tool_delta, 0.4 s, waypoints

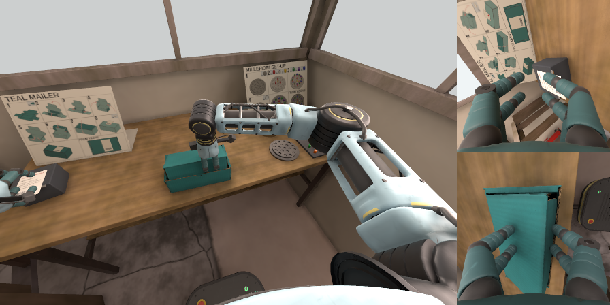R -73 431 374, -5 97 23, 24 23 -94, 56, tips 19 -37 131, 19 35 132, -19 35 131, -19 -37 131. L -609 388 245, -37 51 77, -7 82 -57, 28, tips 18 22 131, 19 -22 131, -19 -22 131, -19 22 131. Base. Camera 1350, 0 72 69, 100 0 0

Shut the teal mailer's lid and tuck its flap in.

R500508509473499500480t500507499i500492498m500492500r500509499 L457562512491499462501t500501500i500500500m500499500r500501500 B500500500
